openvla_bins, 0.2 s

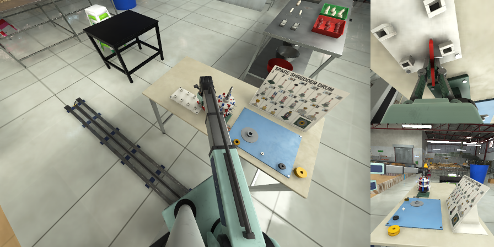R 126 -143 960, 0 49 87, 83 -49 28, 7. Base. Camera 783, 0 -49 -87

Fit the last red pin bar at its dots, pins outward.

128 124 119 128 128 128 1 128 128 128
